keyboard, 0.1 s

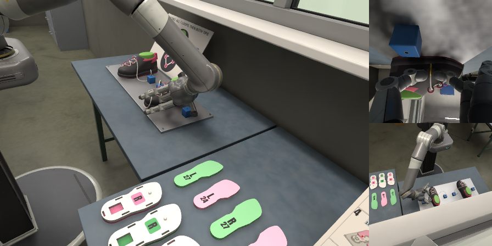R -11 473 823, -37 67 64, -86 1 -50, 13, tips 0 -19 158, 30 120 161, 0 17 161, -30 124 157. Base. Camera 532, 5 58 81, 100 -9 0

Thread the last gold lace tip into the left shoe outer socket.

-
